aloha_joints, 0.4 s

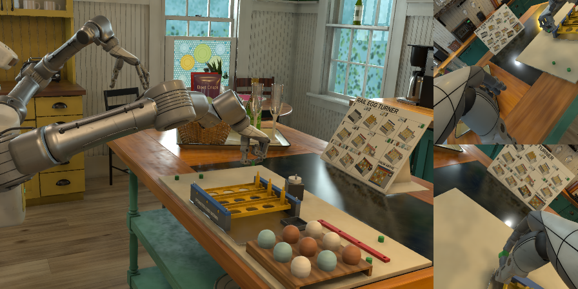R joints 107 42 -103 81 80 -53 69, 821 -104 101, 1 0 -100, 100 0 1, 1, tips 18 39 122, 19 63 123, 7 48 68, -11 47 60. L joints 69 88 -22 117 100 -90 32, 543 360 296, 0 -1 -100, -94 34 0, 104, tips 9 10 133, 25 -112 135, 6 -113 135, -11 -113 131. Torso joints 569. Base. Camera 55 -1334 561, 44 86 -27, 89 -44 4
[1.198, 1.540, -0.381, 2.037, 1.747, -1.577, 0.551, 1.00, 0.009, 0.010, 0.133, 0.025, -0.112, 0.135, 0.006, -0.113, 0.135, -0.011, -0.113, 0.131, 1.860, 0.736, -1.804, 1.410, 1.393, -0.932, 1.202, 0.01, 0.018, 0.039, 0.122, 0.019, 0.063, 0.123, 0.007, 0.048, 0.068, -0.011, 0.047, 0.060, 0.569, 0.000, 0.000, 0.000]

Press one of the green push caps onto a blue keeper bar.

[1.199, 1.540, -0.381, 2.035, 1.746, -1.578, 0.549, 1.00, 0.009, 0.010, 0.133, 0.025, -0.112, 0.135, 0.006, -0.113, 0.135, -0.011, -0.113, 0.131, 1.853, 0.802, -1.821, 1.442, 1.400, -0.908, 1.164, 0.00, 0.021, 0.066, 0.108, 0.025, 0.038, 0.107, 0.007, 0.048, 0.068, -0.011, 0.046, 0.060, 0.568, 0.000, 0.000, 0.000]
